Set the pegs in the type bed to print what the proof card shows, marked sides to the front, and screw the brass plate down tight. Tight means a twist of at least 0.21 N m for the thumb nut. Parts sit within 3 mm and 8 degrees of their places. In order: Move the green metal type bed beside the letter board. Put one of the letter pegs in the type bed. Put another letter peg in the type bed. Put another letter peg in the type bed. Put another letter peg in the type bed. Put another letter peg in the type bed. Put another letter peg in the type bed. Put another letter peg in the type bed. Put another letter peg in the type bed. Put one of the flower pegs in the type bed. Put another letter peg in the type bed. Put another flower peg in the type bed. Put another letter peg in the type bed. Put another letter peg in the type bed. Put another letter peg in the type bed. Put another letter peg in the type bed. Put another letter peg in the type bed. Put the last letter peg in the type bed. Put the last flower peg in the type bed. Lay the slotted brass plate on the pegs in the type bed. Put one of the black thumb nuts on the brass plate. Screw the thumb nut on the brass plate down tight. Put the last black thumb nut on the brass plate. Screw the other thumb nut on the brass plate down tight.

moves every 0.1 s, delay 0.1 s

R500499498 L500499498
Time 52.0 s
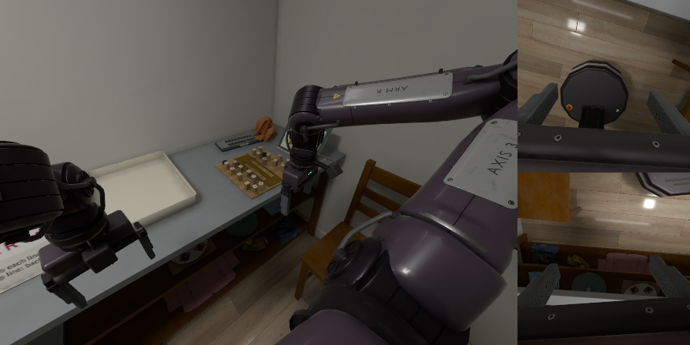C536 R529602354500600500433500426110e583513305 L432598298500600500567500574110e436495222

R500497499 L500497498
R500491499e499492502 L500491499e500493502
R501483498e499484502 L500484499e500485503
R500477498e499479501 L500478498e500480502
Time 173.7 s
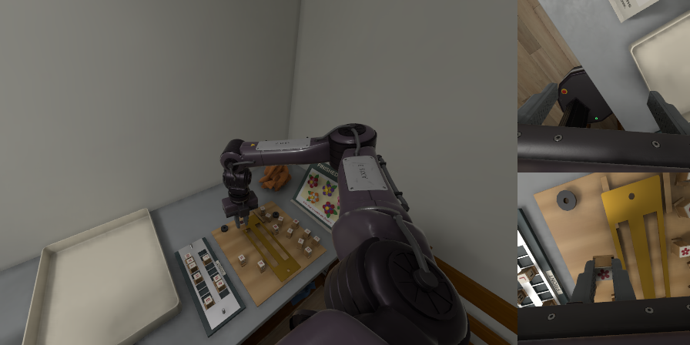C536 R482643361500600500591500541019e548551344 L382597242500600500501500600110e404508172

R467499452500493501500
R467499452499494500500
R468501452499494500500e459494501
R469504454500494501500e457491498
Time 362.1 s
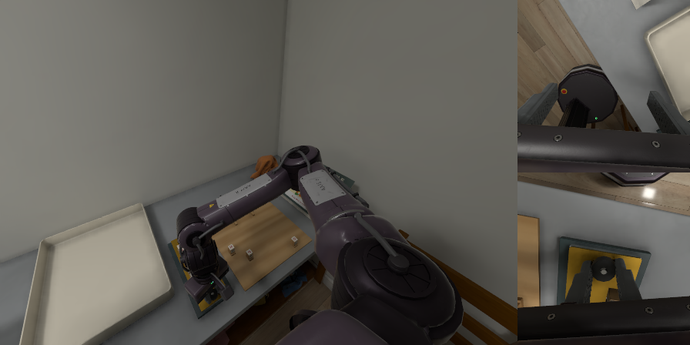C536 R466661316500600500435500424027e528566345 L382598242500600500501500600110e404508172

hold
hold
hold
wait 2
R501500499500478500500
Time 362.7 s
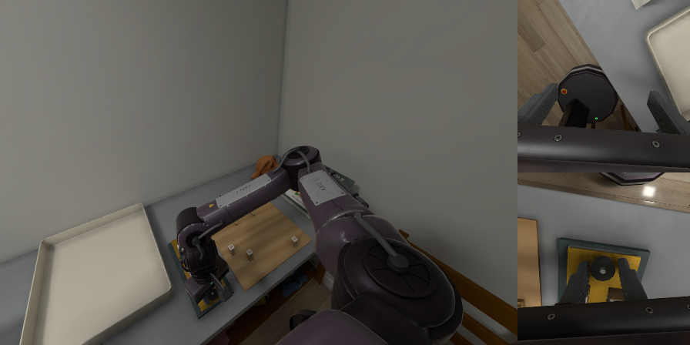C536 R466661315500600500435500424035e528566346 L382598242500600500501500600110e404508172

R501500499500457500500e495493500
R500499500500449500500
R500499500501448500500
R501500500500449500500
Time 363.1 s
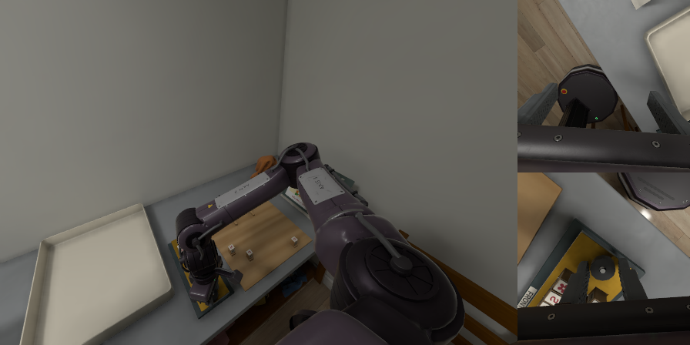C535 R466661316500600500491500400035e527564346 L382598242500600500501500600110e404508172

R501499500500449500500e496492500
R501499500500448500500
R501499499500448500500
R501500499500449500500e495491500
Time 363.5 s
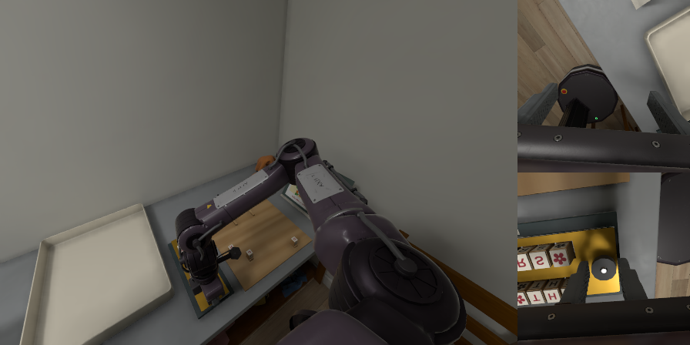C536 R466661316500600500571500430035e526561346 L382598242500600500501500600110e404508172

R501500499500448500500
R501499500500448500500
R501499500500449500500
R501499499500449500500e494490499
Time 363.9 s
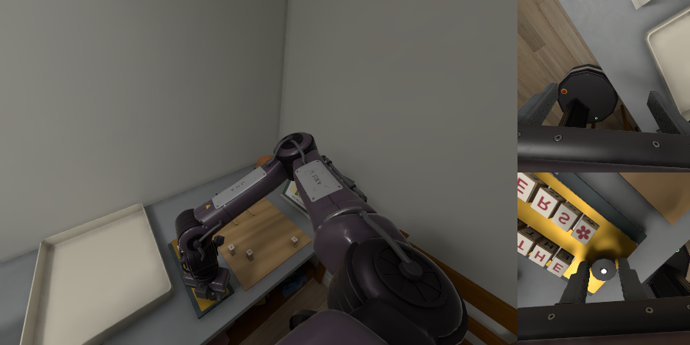C535 R466661316500600500600500500035e524557346 L382598242500600500501500600110e404508172

R501499499500448500500
R500499500500448500500
R501500500500449500500e493491498
R501500500500449500500
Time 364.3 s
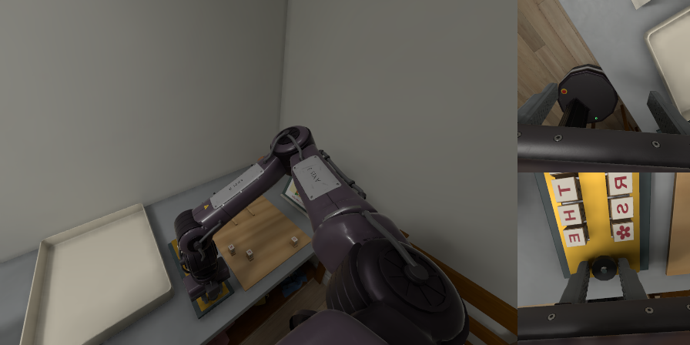C535 R466661316500600500571500571035e522553345 L382598242500600500501500600110e404508172

R501499499500448500500e499501500
R501499499500448500500
R501500500500449500500
R500499500500448500500e499501500
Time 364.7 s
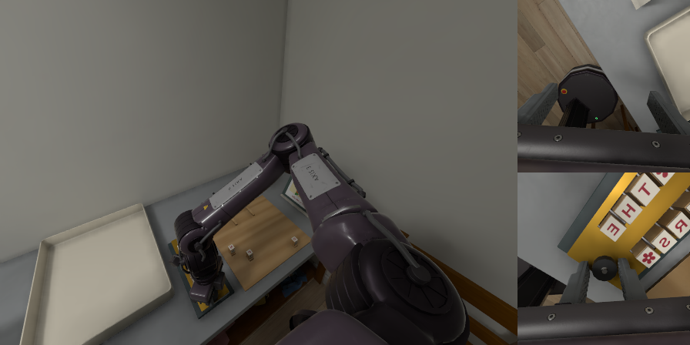C536 R466661315500600500509500600035e521552345 L382598242500600500501500600110e404508172

R501499500500448500500
R501500499500449500500e499501500
R500499499500449500500e499502500
R501499500500448500500
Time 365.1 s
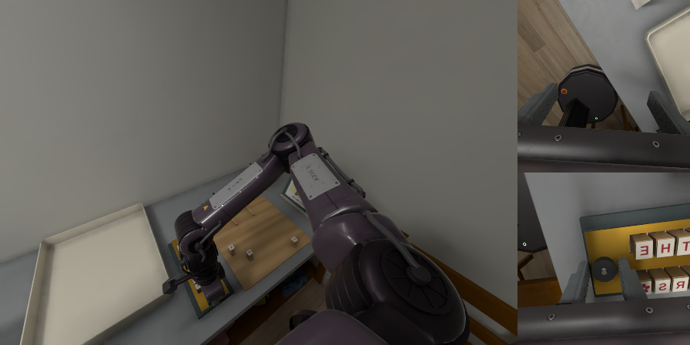C535 R466661315500600501429500571035e521553345 L382598242500600500501500600110e404508172

R501500500500448500500e500502500
R501500499500448500500
R501500499500452499500
R501499500500470499500
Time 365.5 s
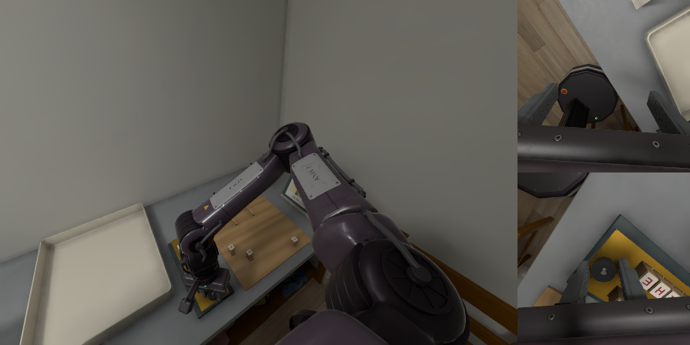C536 R466661315500600500400500501035e521551345 L382598242500600500501500600110e404508172

R501499500500490500500
hold
R501499499500501500494
hold
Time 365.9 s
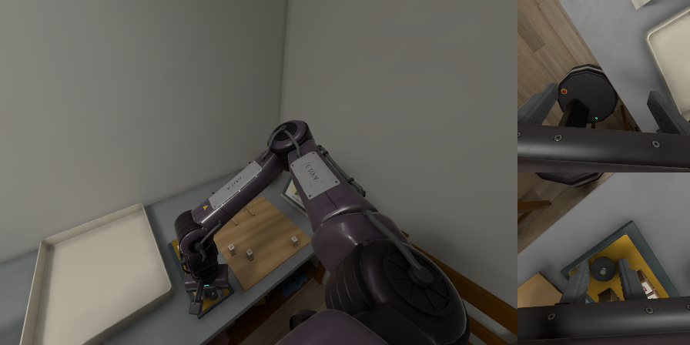C535 R466661316500600500400500492035e521551345 L382598242500600500501500600110e404508172

R501500500500500500500
R501500500
hold
R501499499500500500494
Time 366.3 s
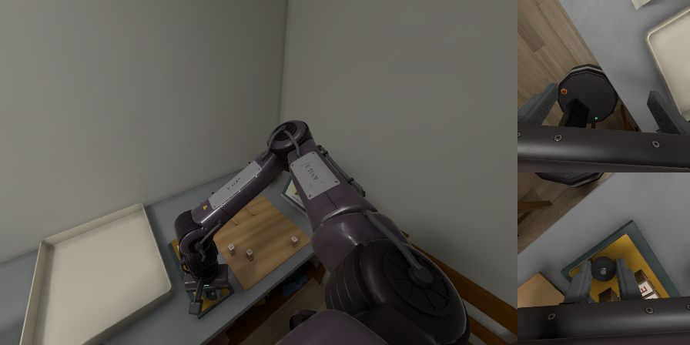C536 R466661316500600500400500492029e521551345 L382598242500600500501500600110e404508172

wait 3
R500499499500500500494
hold
hold
R500499499500522501500
R500499499500544501500
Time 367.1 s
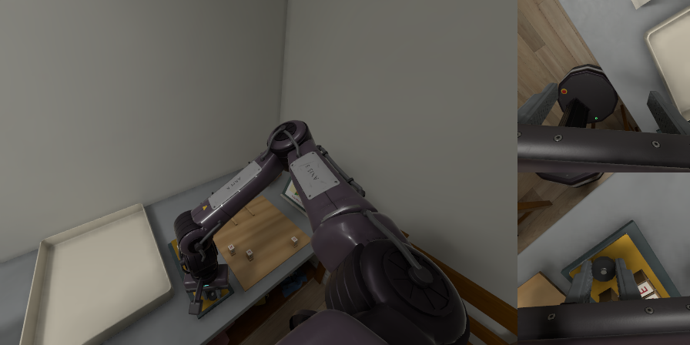C536 R466661315500600500400500506027e521552345 L382598242500600500501500600110e404508172

R500499499500551501500
R500499499500551501500
R500499499500551501500
R500499499500552501500
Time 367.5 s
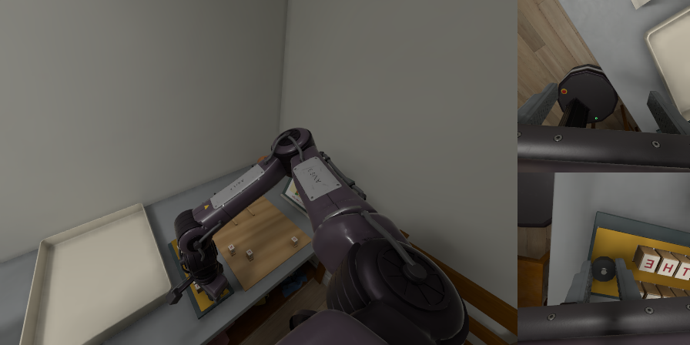C536 R466661315501600500426501567027e523555345 L382598242500600500501500600110e404508172

R501499499501552501500e502506501
R501499499501551501500
R501499499501551501500
R501499499501552501500
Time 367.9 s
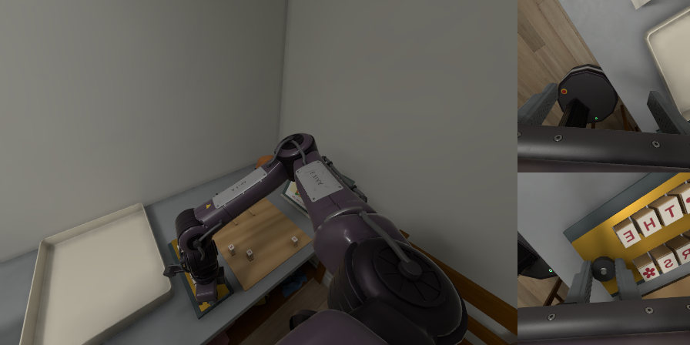C536 R466661315500600500504500600027e525560345 L382598242500600500501500600110e404508172

R501499499501552500500
R501499499501551500500e500506500
R501499499501551500500
R501499498500552500500
